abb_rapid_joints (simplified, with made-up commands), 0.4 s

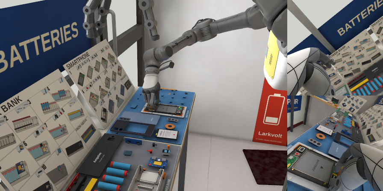R joints 55 46 -69 103 94 -51 -27, 555 -69 878, -17 4 -98, 8 100 3, 7, tips 17 34 122, 18 68 123, 7 46 77, -11 43 69. L joints 16 94 27 117 94 -94 33, 483 506 1346, 0 0 -100, -100 0 0, 104, tips 9 10 133, 25 -112 135, 6 -113 135, -11 -113 131. Torso joints 792. Base. Camera 299 1016 1464, 25 -87 -43, -96 -27 -1
T_ROB_R: MoveAbsJ [55.3,46.3,-68.7,102.7,94.2,-50.7,-27.1], v10, fine, tool0;
T_ROB_R: g_MoveTo 7.2;
T_ROB_R: Set_thumb [16.9,33.6,121.8];
T_ROB_R: Set_index [18.2,67.7,123.1];
T_ROB_R: Set_middle [7.1,46.2,76.8];
T_ROB_R: Set_ring [-10.9,43.5,69.3];
T_ROB_L: MoveAbsJ [16.2,94.0,27.0,116.9,93.7,-94.2,32.7], v10, fine, tool0;
T_ROB_L: g_MoveTo 103.7;
T_ROB_L: Set_thumb [8.8,9.9,133.1];
T_ROB_L: Set_index [24.9,-112.5,134.8];
T_ROB_L: Set_middle [6.5,-112.6,135.3];
T_ROB_L: Set_ring [-11.4,-113.3,131.3];
Set_torso [792.2];
Set_base [0.0,0.0,0.0];

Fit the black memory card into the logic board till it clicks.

T_ROB_R: MoveAbsJ [55.7,46.6,-68.5,103.2,94.4,-51.0,-26.5], v20, fine, tool0;
T_ROB_R: g_MoveTo 7.9;
T_ROB_R: Set_thumb [16.6,33.6,121.8];
T_ROB_R: Set_index [17.9,67.3,122.9];
T_ROB_R: Set_middle [7.1,46.8,79.7];
T_ROB_R: Set_ring [-10.9,43.3,70.8];
Set_base [0.0,0.1,0.0];
